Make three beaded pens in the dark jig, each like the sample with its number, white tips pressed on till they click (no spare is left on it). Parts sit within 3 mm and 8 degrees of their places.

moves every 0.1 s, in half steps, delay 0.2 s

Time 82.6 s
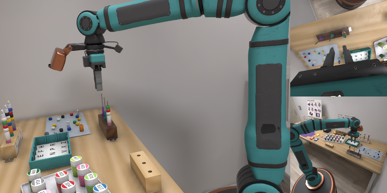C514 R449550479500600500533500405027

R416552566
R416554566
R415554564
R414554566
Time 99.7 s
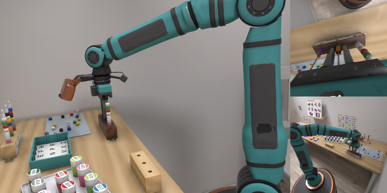C514 R455578484500600500533500406027

R502482501
R502462501
R502432501
R502410501
R501390503500496500500
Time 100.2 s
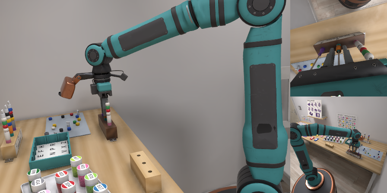C514 R455574484500600500533500406027

R498384506501492498500
R486396516501488498500
R472420530500484500500
R455464549500478500500
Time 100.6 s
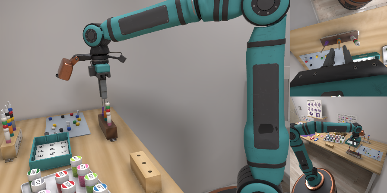C514 R454554485500600500536500407027

R443504563500474500500
R436542569500472500500
R435562572500470500500
R436570569502468501500
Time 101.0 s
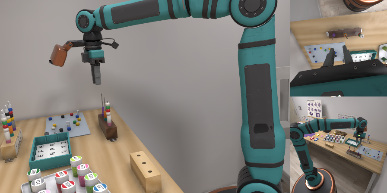C514 R445549495500600500549500413027

R437574569502466501500
R437574571502468501500
R437574569500468500500
R436572569500472500500
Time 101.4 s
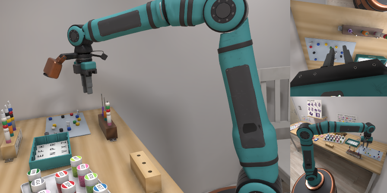C514 R432562508500600500566500425027

R439568567501474501500
R448562559501482502500
R456550548501488502500
R468536534
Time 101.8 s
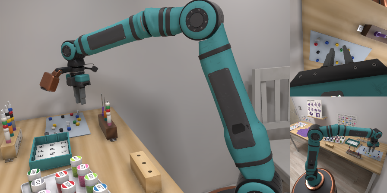C514 R420576521500600500579500439027

R481522524
R491510511
hold
hold
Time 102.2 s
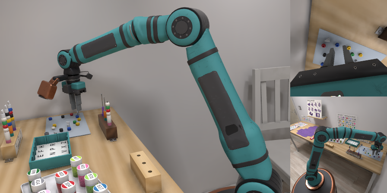C514 R414584527500600500581500442027

R503496500
hold
hold
R502506499
R502518499
